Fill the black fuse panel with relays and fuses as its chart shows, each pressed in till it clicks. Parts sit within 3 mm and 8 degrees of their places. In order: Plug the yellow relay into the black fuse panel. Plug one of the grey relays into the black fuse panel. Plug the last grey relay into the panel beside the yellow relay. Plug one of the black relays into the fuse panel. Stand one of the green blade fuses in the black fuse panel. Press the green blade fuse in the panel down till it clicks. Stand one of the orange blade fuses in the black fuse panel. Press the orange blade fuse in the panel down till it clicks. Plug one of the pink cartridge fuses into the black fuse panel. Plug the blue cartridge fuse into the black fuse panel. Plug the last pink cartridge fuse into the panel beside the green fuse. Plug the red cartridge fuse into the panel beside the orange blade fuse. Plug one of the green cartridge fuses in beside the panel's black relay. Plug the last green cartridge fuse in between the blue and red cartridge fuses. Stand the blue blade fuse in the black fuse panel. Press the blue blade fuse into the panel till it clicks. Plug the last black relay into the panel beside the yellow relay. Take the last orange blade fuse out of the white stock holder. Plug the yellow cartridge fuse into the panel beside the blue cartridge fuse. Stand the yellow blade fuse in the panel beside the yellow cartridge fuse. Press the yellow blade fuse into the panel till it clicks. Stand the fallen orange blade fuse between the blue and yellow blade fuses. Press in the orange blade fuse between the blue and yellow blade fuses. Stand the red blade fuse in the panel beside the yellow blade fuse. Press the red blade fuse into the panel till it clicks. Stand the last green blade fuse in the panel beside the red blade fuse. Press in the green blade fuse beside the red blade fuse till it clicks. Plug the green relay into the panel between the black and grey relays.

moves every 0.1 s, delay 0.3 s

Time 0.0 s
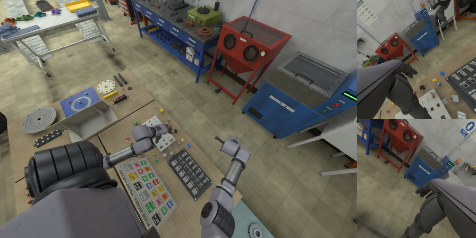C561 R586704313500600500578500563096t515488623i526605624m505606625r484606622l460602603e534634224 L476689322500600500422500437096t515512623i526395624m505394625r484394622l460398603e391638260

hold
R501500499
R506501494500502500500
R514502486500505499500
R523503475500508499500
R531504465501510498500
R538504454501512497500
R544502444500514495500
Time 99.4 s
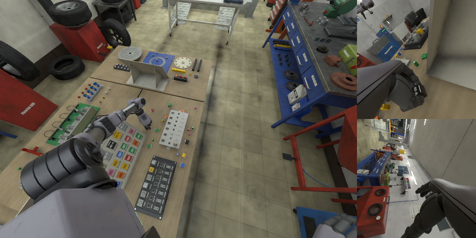C560 R629621217595530497519449584096t515488623i526605624m505606625r484606622l460602603e553620119 L437717357499600500437499578022t514473624i522437626m505435625r489460561l473462555e410626312

L500463499
L501478499i499516494r500499499l500499498
L501492500
hold
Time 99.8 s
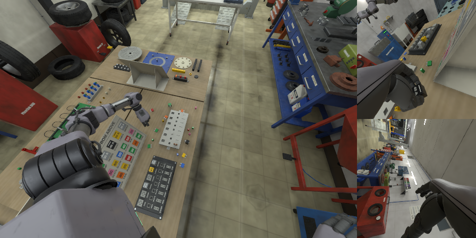C560 R629621217595530497519448584096t515488623i526605624m505606625r484606622l460602603e553620119 L437701357499600501437499578022t514473624i522437626m505435625r488459557l473461553e396613315

hold
hold
B496496497
B489490492
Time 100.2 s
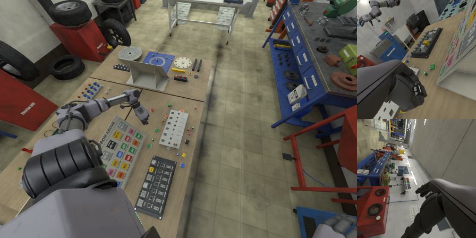C560 R629621217595530497519449584096t515488623i526605624m505606625r484606622l460602603e553620119 L437695357499600500437499578022t514473624i522437626m505435625r488458556l472460551e393606317

B481482486
B473474481
B466468476
B460463472
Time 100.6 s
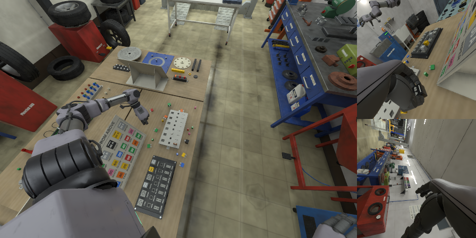C560 R629621215595530496520448583096t515488623i526605624m505606625r484606622l460602603e552620117 L438695357500600500437499578022t514473624i522437626m505435625r488458556l472460551e393607316

B454459468
B450455466
B449454465
B448453464
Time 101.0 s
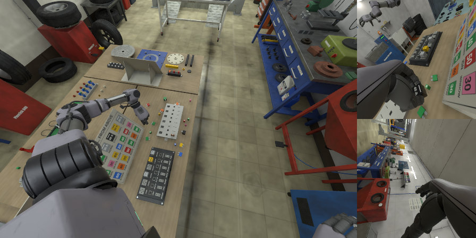C560 R633621222595530499517448584096t515488623i526605624m505606625r484606622l460602603e558620118 L438696358500600500435500576022t514473624i522437626m505435625r488458556l472460551e395607314

B449454464
B451456465
B455459468
B459463471
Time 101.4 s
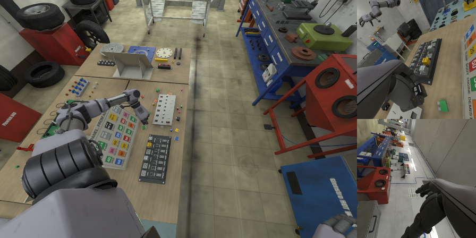C561 R624624211595530495521449583096t515488623i526605624m505606625r484606622l460602603e546623115 L435698356499600500438500579022t514473624i522437626m505435625r488458556l472460551e390610317

B465468475
B471473480
B479480486
B487488491
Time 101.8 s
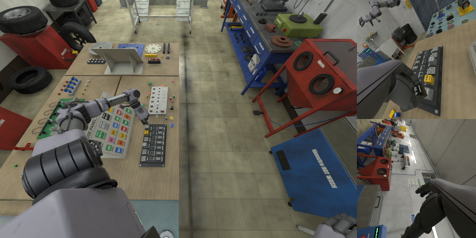C562 R628625205595530497519449584096t515488623i526605624m505606625r484606622l460602603e552623108 L436699346499600500437499578022t514473624i522437626m505435625r488458556l472460551e392611306

hold
hold
hold
hold
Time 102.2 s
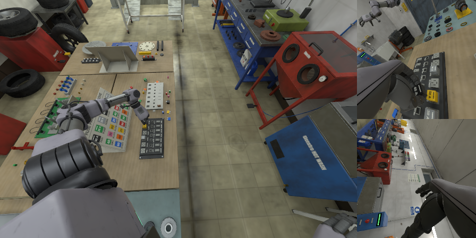C561 R621627217595530498518449584096t515488623i526605624m505606625r484606622l460602603e547626118 L428702355499600500436500577022t514473624i522437626m505435625r488458556l472460551e384613315

hold
hold
L500500499
L501500490500504501500
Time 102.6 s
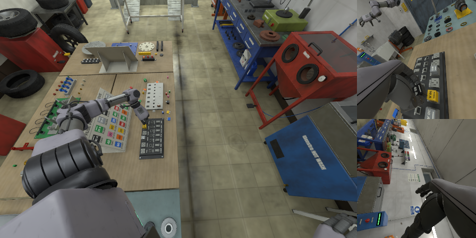C561 R621628218595530498518448584096t515488623i526605624m505606625r484606622l460602603e547626119 L428702356499600500436499577022t514473624i522437626m505435625r488458556l472460551e384613315

L501501480499508501500
L502501469498512502500
L502501461498515502500
L502501455499516502500
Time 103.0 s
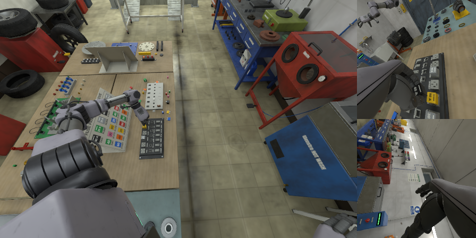C561 R621628218595530498518448584096t515488623i526605624m505606625r484606622l460602603e547626119 L428702353499600500439499579022t514473624i522437626m505435625r488458556l472460551e384613315

L501502453499516502500
L500502451498517502500
L500503450498517501500
L498506449499517500500
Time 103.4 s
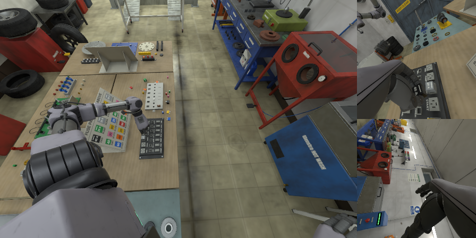C561 R631625216595530497519448584096t515488623i526605624m505606625r484606622l460602603e555624118 L440700337496600499458499591022t514473624i522437626m505435625r488458556l472460551e390608313

L497509452500515499500t505472490r500499499l500499500
L498514461500511499500
L498517473500507500500
L499517487500504500500
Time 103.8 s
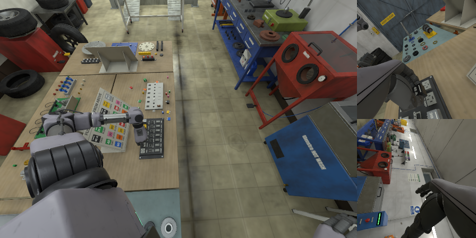C561 R631625216595530497519448584096t515488623i526605624m505606625r484606622l460602603e555624118 L439702316494600500482499598022t514473624i522437626m505435625r488458556l472460551e385610306

L500515496
L500513500
L500510500
L500505500
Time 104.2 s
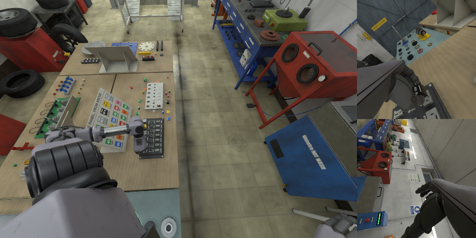C561 R631625216595530497519449584096t515488623i526605624m505606625r484606622l460602603e555624118 L438709307495600500491499600022t515473624i522437626m505436625r488457556l472459551e384621293

hold
hold
hold
hold
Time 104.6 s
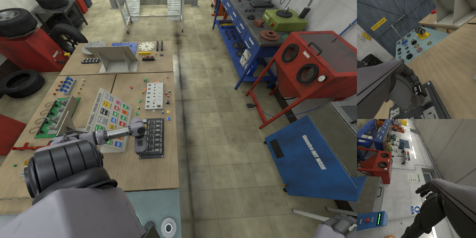C561 R631625216595530497519448584096t515488623i526605624m505606625r484606622l460602603e555624118 L439713307495600500491500600022t515473624i522437626m505436625r488457556l472459551e387626289

L500500500
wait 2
L501500501500501500500
L502500502499502500500
L502501501499502500500
L501502500
L500503500
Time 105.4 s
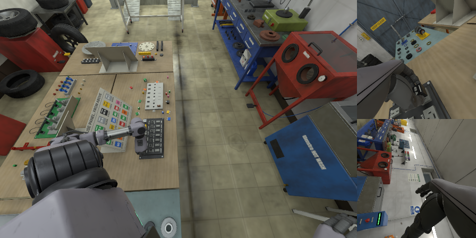C561 R631625216595530497519449584096t515488623i526605624m505606625r484606622l460602603e555624118 L439713307495600500492499600022t515473624i522437626m505436625r488457556l472459551e387626289

L500504500
L500504500
L500504500
L500504500
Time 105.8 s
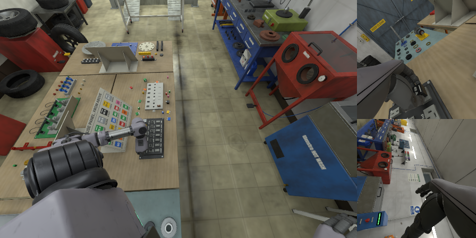C561 R631625216595530497519449584096t515488623i526605624m505606625r484606622l460602603e555624118 L439714307495600499493500600022t515473624i522437626m505436625r488457556l472459551e388628288

L500504500t503472490i499517494m500511496
hold
hold
hold
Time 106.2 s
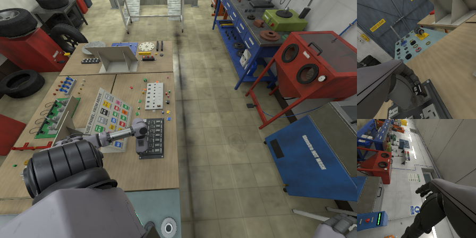C561 R631625216595530497519448584096t515488623i526605624m505606625r484606622l460602603e555624118 L439715307495600499493500600022t515473624i522437626m505436625r488457556l472459551e389630287

L499503500
L499504500
L499505500
L499507499
L499508499
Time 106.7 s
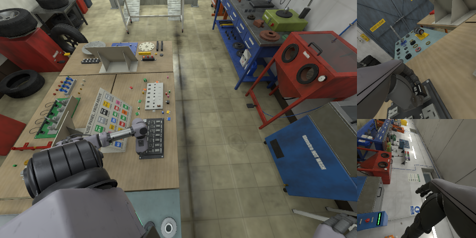C561 R631625216595530497519448584096t515488623i526605624m505606625r484606622l460602603e555624118 L439715307495600499493500600022t514473624i522437626m505435625r488457556l472459551e390630286

hold
L499506499
L499506499
hold
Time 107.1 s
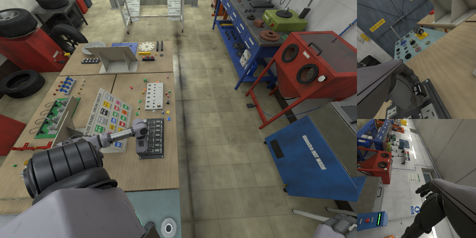C561 R621628218595530498518448584096t515488623i526605624m505606625r484606622l460602603e547627119 L429719306495600499492500600022t514473624i522437626m505435625r488457556l472459551e380633285

hold
L500504499t501486496i499509497m500506498
L500503499t499500500i500501500m500501500
L500502500t500501500i500499500m500499500
L500500501i500499500
L500499501i500499500m500499500
L500496500t501500500i500499500m500499500
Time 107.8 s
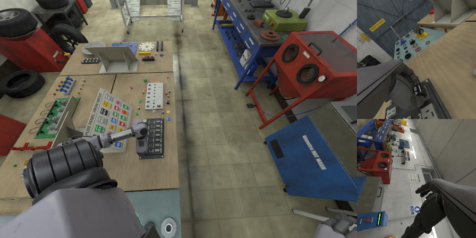C561 R621628218595530498518448584096t515488623i526605624m505606625r484606622l460602603e547626119 L429719306495600499492500600024t514475624i522436626m505435625r488457556l472459551e380634284

L500486500t500504500i500495500m500495500
L500474501t501506500i501492500m500493500r500502505l500502504
L499465501t500504500i501494500m500495500r500501505l500501504
L500463500500500500500t501500500m500499500r500501505l500501504
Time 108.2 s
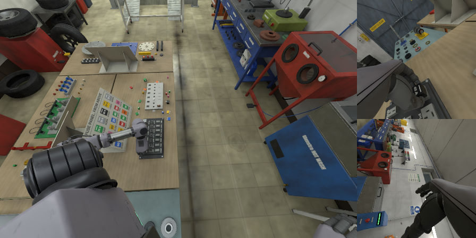C561 R631625216595530497519449584096t515488623i526605624m505606625r484606622l460602603e555624118 L439716307495600499493500600027t514476624i522434626m505433625r488457556l472459551e390631286

L500476499r500501505l500501504
Lr500501505l500501504
L500500499t500499500r500501504l500501503
L500500500
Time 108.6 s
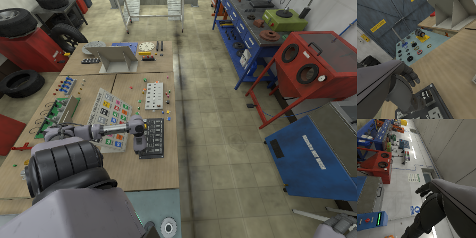C561 R631625216595530497519448584096t515488623i526605624m505606625r484606622l460602603e556624118 L439705307495600500493500600038t515481624i523427626m505427625r488458560l473461555e383616297

hold
Lt499503501i500496501m500504498
Lt499514502i501485502m500517487
Lt500525500i503475500m500526469
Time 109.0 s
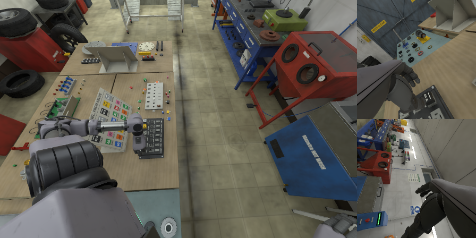C561 R631625216595530497519448584096t515488623i526605624m505606625r484606622l460602603e555624118 L439701307495600500493500600036t515479624i523427626m505428625r489460566l473462559e382612300

Lt501527498i503475498m500522461
Lt501520497i502484497m500510469
Lt500510498m500503484
Lm500501494
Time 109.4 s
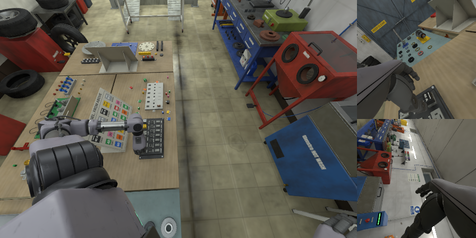C561 R631625216595530497519448584096t515488623i526605624m505606625r484606622l460602603e555624118 L439701307495600500493500600049t515493626i524411628m505447609r489460566l473462559e382612300

Lm500500495
B501501501
Lm500499498 B505505504
B512512511
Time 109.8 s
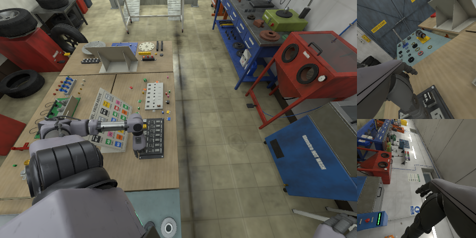C561 R631625216595530497519448584096t515488623i526605624m505606625r484606622l460602603e555624118 L439701307495600500493500600071t515512623i526395625m505457578r489460566l473462559e382612300

B521521520
B529531528
B536538534
B540543538
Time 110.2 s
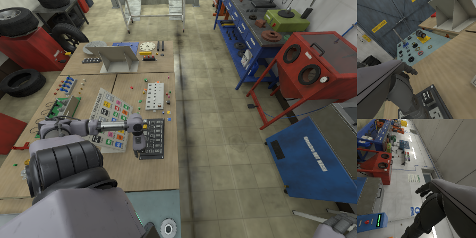C561 R622627220595530498518449584096t515488623i526605624m505606625r484606622l460602603e548626121 L428704307495600500492500600072t515512623i526395625m505457574r489460566l473462559e371615300

B544547542
B546549544
B546549544
B543546542
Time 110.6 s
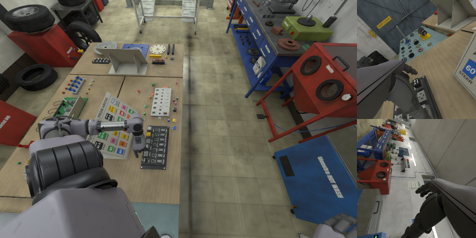C561 R627623221595530499517449584096t515488623i526605624m505606625r484606622l460602603e554622121 L433699307495600500491500600072t515512623i526395625m505456574r489460566l473462559e377610299

B539543539
B535537534
B528530527
B521521520
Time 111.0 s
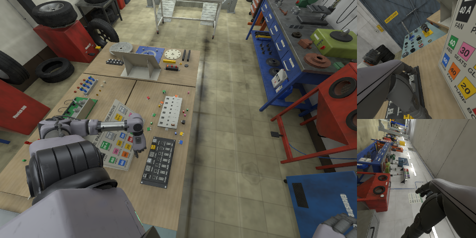C560 R627621222595530497519449584096t515488623i526605624m505606625r484606622l460602603e552621124 L434698311495600500492500600072t515512623i526395625m505456574r489460566l473462559e378608304

B512512512
hold
hold
hold
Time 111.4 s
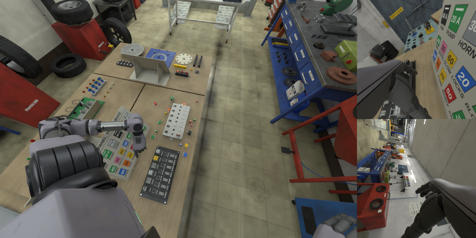C560 R627624217595530498519448584096t515488623i526605624m505606625r484606622l460602603e552623118 L434700306495600500492500600072t515512623i526395625m505456574r489460566l473462559e377611298

hold
hold
hold
L504504508500498499500t500499500i500501500
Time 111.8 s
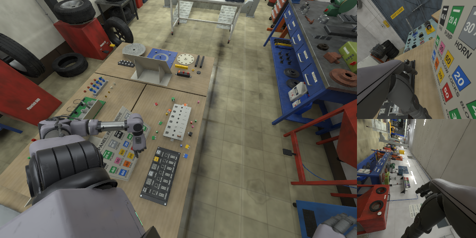C561 R627625215595530497519449584096t515488623i526605624m505606625r484606622l460602603e552624117 L434701305495600500493500600072t515512623i526395625m505456574r489460566l473462559e378612298

L509509517500496499500t500496501i500504501
L514513526500495499500t500493501i499507501
L517516532500494498500t500491501i499509501
L519518536500493498500t500490500i499510500
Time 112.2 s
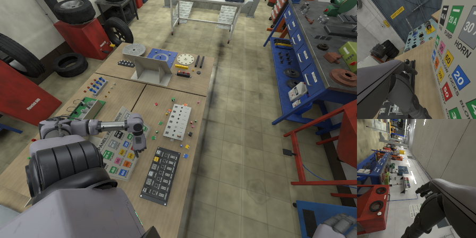C561 R627625216595530497519449584096t515488623i526605624m505606625r484606622l460602603e552624117 L435702306495600500492500600071t515512623i526396625m505456574r489460566l473462559e378613298

L520519537500492498500t500489500i499510500
L519518535500493499500t500489500i499510500
L517516533500493499500t500489500i499510500
L514512525500495499500t500489500i499510500
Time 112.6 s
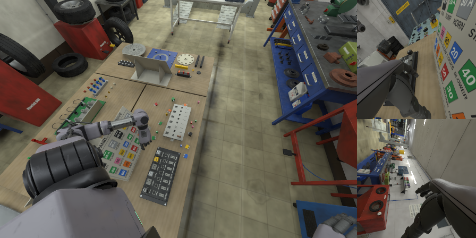C561 R627625216595530497519449584096t515488623i526605624m505606625r484606622l460602603e552624117 L441708319498600498483501599055t515501624i525407626m505456574r489460566l473462559e388626297

L509509518500497499500t500489500i499510500
L505505509t500495500i500505499m500500499
L502502504501499500500t500504500i500501500m500501500
L500500500t500502500i500502500m500500501
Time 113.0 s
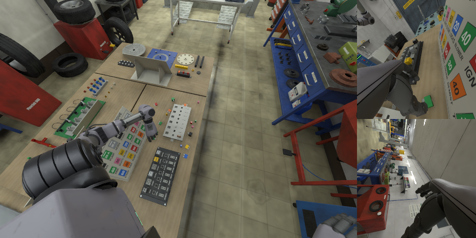C561 R627625216595530497519448584096t515488623i526605624m505606625r484606622l460602603e551624117 L449715332500600497474503596035t515488624i523420626m505456574r489460566l473462559e403635299

Lt500497500i500502500m500500501
hold
Lt500493499i499508498m500500499
Lt501485497i499516496m500500497r500500497l500500498
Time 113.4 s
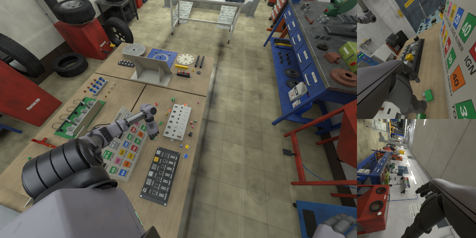C561 R627625216595530497519449584096t515488623i526605624m505606625r484606622l460602603e552624117 L450716335501600497472503596030t515486624i523425626m505457574r489460566l473462559e406637300

Lt500499500i500500501m500500499r500501500l500500501
Lt500504501i501492502m500500501r500500501l500500501
hold
hold
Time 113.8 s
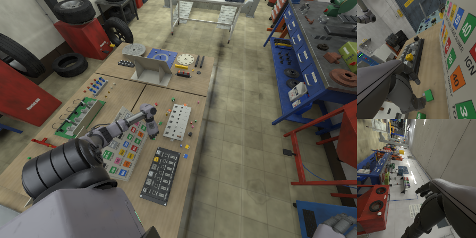C561 R627625216595530497519448584096t515488623i526605624m505606625r484606622l460602603e552624117 L450716335501600497472503596015t516476623i522435624m505457573r489460565l473462559e405637300

Lt499501500
L500501500
L500509500
L500517499
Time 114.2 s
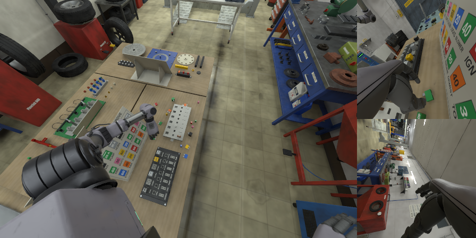C561 R627625216595530497519449584096t515488623i526605624m505606625r484606622l460602603e552624117 L450716335501600497472503596023t516480624i523427626m505457574r489460566l473462560e405636300

L501521499
L500522499500500501500
L500519500
L500514500
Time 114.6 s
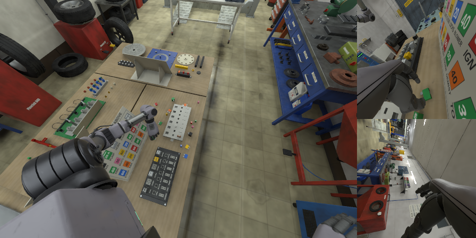C561 R627625216595530497519449584096t515488623i526605624m505606625r484606622l460602603e552624117 L450719334501600497472503596023t515480624i523427626m505457574r489460566l473462560e408638299

L500509501
L500505500
L500502500
Lt500501500
